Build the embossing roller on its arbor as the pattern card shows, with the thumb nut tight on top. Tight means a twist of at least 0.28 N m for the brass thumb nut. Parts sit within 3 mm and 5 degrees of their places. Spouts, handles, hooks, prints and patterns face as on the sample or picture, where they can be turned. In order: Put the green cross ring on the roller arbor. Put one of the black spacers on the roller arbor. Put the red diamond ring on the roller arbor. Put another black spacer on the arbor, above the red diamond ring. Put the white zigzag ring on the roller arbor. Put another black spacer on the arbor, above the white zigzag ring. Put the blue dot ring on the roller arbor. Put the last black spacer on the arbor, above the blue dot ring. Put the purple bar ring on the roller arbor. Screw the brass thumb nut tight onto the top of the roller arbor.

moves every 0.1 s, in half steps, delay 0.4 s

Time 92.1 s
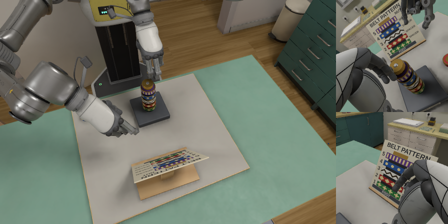C558 R478643330539585534564501423043t512510631i516592632m507547580r489543571e373628376 L492641379500600500457500590057t512488634i525418635m507411636r489457571e563597439

L438496489i503500500
L439496508i501504500
L445498523i499505500m500507499
L467498542m500507499
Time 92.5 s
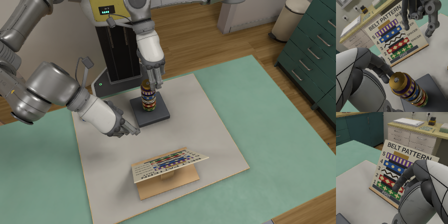C558 R478643329539585534564501423043t512510631i516592632m507547580r489543571e373627375 L489642369500600501457499590064t512488634i525406635m507409636r489457571e556597433

L494498553i499502500m500502499
L525498555m500499500e532494522
L545498547500500500500
L558498536
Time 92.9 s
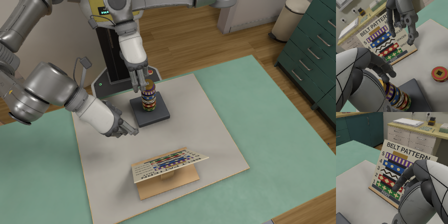C558 R478643329539585534564501423043t512510631i516592632m507547580r489543571e373627376 L479642370500600500457500590062t512488634i526408635m507409636r489457571e550596429

L565500519
L560500495
L550498475
L533498456
